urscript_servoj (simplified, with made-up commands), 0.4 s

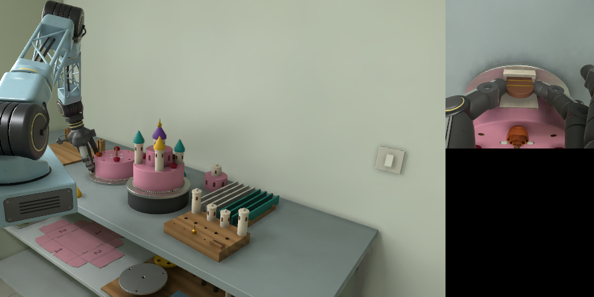R joints -59 55 12 89 -39 42 26, 415 666 62, 25 -7 -97, 33 94 2, 36, tips 0 -31 176, 30 95 176, 0 28 178, -30 95 176. Torso joints 654. Base. Camera -15 -955 658, 56 77 -29, 82 -57 6
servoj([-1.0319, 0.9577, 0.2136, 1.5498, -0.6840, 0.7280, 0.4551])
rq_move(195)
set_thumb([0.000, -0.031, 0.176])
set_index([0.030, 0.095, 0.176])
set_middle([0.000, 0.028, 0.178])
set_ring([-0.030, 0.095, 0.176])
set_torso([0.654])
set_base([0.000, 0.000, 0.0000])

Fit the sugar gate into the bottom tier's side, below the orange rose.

servoj([-0.9956, 0.9615, 0.2416, 1.5493, -0.6634, 0.7175, 0.4200])
rq_move(221)
set_thumb([0.000, -0.019, 0.173])
set_middle([0.000, 0.011, 0.172])
